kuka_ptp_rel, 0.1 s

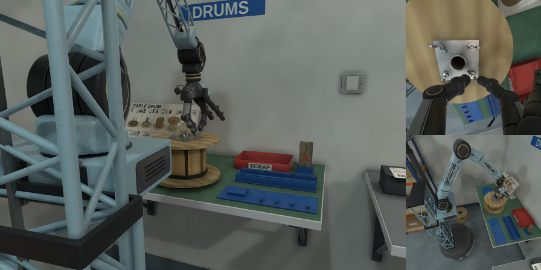R joints -9 29 -10 110 4 38 23, 695 1 1035, 7 -4 -100, 90 -43 8, 13, tips 0 -18 176, 30 123 159, 0 18 179, -30 125 157. Torso joints 565. Base. Camera -392 -372 1231, 93 30 -20, 30 -95 -1

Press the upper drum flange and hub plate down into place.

PTP_REL {A1 0.04, A2 0.10, A3 0.07, A4 -0.63, A5 0.02, A6 0.76, A7 -0.18}
GRIP(20.4)
SET_thumb({thumb_x 0.0, thumb_y -2.7, thumb_z 0.1})
SET_middle({middle_x 0.0, middle_y 3.0, middle_z 0.0})
